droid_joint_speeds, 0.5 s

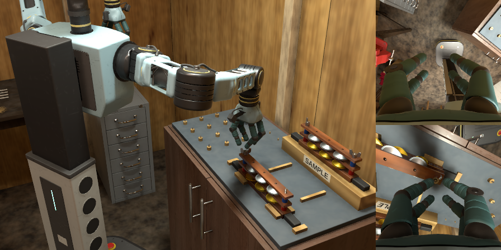R joints 75 122 -88 129 -91 76 106, 250 -476 140, 0 0 -100, 15 99 0, 15, tips 18 -15 131, 19 16 131, -19 15 131, -19 -16 131. L joints 147 49 -122 121 -53 86 -30, 362 174 332, 0 0 -100, 0 -100 0, 40, tips 18 28 131, 19 -28 131, -19 -28 131, -19 28 131. Torso joints 712. Base. Camera -786 -1003 831, 71 52 -48, 58 -81 -2

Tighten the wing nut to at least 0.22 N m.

[-0.02, 0.04, 0.01, 0.09, -0.01, -0.01, -2.02, 0.86, 0.000, 0.000, 0.000, 0.000, 0.000, 0.000, 0.000, 0.000, 0.000, 0.000, 0.000, 0.000, 0.00, 0.00, 0.00, 0.00, 0.00, 0.00, 0.00, 0.64, 0.000, 0.000, 0.000, 0.000, 0.000, 0.000, 0.000, 0.000, 0.000, 0.000, 0.000, 0.000, 0.000, 0.000, 0.000, 0.000]
